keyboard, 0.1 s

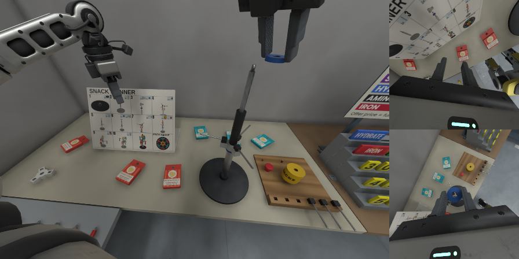R 151 42 271, 42 86 28, 56 0 -83, 34. L -266 204 415, 0 100 0, 64 0 -76, 36. Base. Head 20 40. Camera 506, 0 64 77, 100 0 0

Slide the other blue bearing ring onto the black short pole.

R> a19 r2 s4 q4 x10
